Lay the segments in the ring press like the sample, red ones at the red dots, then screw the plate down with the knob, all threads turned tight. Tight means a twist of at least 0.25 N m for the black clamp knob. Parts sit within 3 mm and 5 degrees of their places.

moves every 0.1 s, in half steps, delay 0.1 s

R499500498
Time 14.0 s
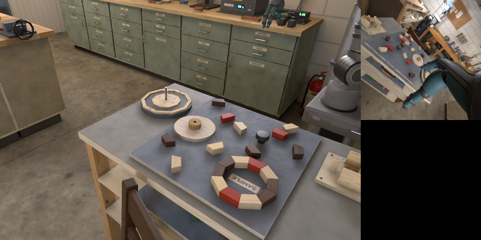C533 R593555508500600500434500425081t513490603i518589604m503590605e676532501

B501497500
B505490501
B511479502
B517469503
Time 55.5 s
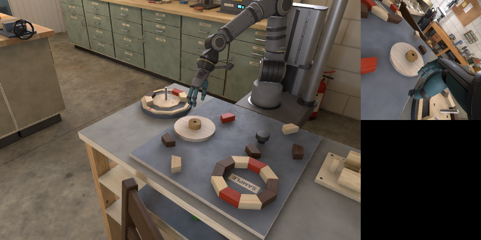C533 R525615460499600499440499420045t513511604i518568606m503568606e599540524

R661498445502442499500
R661498445502442499500
R660498446499442498500
R660500446499442498500
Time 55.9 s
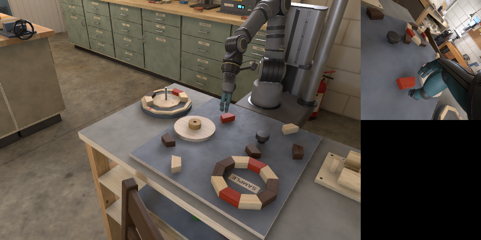C533 R550615451499600500468500405045t513511604i518568606m503568606e603543535

R660500446499442498500
R662500447501442497500
R658502447501442497500e467498487
R649506451501446497500
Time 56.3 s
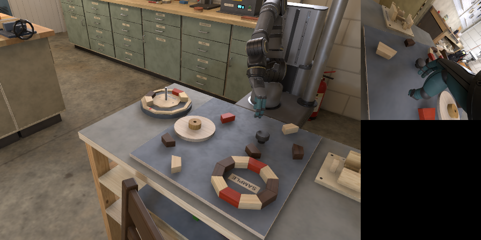C533 R575615443499600499498499400045t513511604i518568606m503568606e601544538

R630514457502452499500
R597524468500464500500
R561532480499474498500
R529526490499486498500
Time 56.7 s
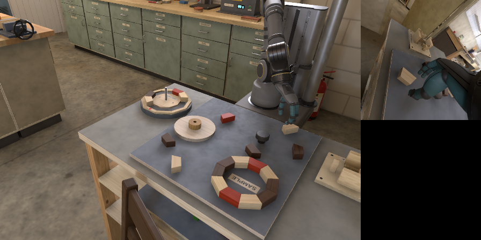C533 R597617436499600500525500403045t513511604i518568606m503568606e597543533

R512514497
hold
hold
hold
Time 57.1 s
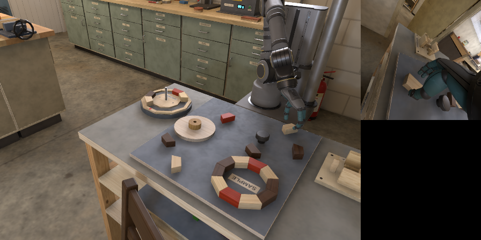C533 R601620434500600500531500405045t513511604i518568606m503568606e596542530

R499514498t500501500i500499500m500498500
R498526497t500507500i500494500m500493500
R496532498t500512500i500488500m500487500
R496526498502498499500t500512500i500486500m500487500
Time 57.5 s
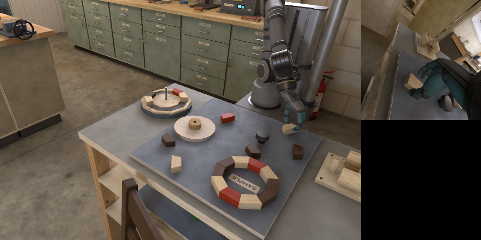C533 R601622434500600500531500405037t513514605i518564606m503563606e596542529

R497516499t500510500i500492499m500494499
Rt500501499
R498506501500500500500t500509497i500493497m500497498
R498500501t501517495i499488497m500494498
